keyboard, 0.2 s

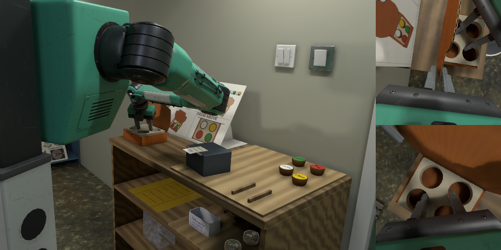R -182 362 1363, 8 90 43, 98 1 -19, 46. L -197 306 1485, 25 91 -32, -78 0 -62, 12. Base. Camera 1216, 1 24 97, 100 -3 0

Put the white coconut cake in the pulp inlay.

R> f16 w1 x2 L> d1 f2 s1 x3
